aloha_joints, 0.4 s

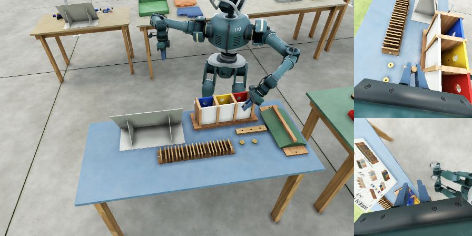R joints 135 63 -115 93 -71 105 116, 431 -382 392, 1 -1 -100, -100 -2 -1, 24. L joints 86 38 -90 67 -65 58 -52, 622 160 205, 22 -57 -79, -95 -31 -4, 12. Torso joints 419. Base. Camera 1774 73 1203, -69 -20 -69, -23 97 -5
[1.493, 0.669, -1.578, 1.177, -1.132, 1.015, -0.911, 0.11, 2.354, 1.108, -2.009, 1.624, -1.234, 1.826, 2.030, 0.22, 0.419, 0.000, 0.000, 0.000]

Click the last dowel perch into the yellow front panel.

[1.650, 0.644, -1.714, 1.449, -1.412, 1.063, -0.809, 0.00, 2.354, 1.108, -2.009, 1.624, -1.234, 1.825, 2.029, 0.22, 0.419, 0.000, 0.000, 0.000]
